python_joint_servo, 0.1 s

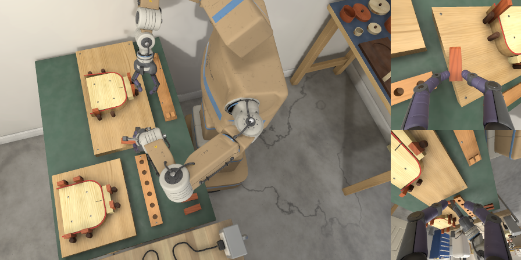R joints 112 13 -97 107 -60 12 35, 359 -2 241, 8 37 -93, -92 39 7, 31, tips 0 -24 146, 0 24 146. L joints 94 38 -115 115 -42 -23 -114, 429 161 90, 38 -32 -87, -8 -95 32, 21, tips 0 19 145, 0 -18 146. Torso joints 566. Base. Camera 294 635 1327, -10 -37 -92, -99 12 6
right.servo_j([1.963, 0.219, -1.689, 1.863, -1.049, 0.207, 0.602])
right.gripper.move(0.031)
right.move_thumb(0.000, -0.024, 0.146)
right.move_index(0.000, 0.024, 0.146)
left.servo_j([1.634, 0.667, -2.000, 1.999, -0.728, -0.394, -1.984])
left.gripper.move(0.021)
left.move_thumb(0.000, 0.019, 0.145)
left.move_index(0.000, -0.018, 0.146)
torso.move(0.566)
base.move(0.000, 0.000, 0.000)

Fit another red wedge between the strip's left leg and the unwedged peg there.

left.servo_j([1.597, 0.659, -1.911, 1.899, -0.698, -0.258, -1.769])
left.gripper.move(0.005)
left.move_thumb(0.000, 0.003, 0.139)
left.move_index(0.000, 0.005, 0.135)
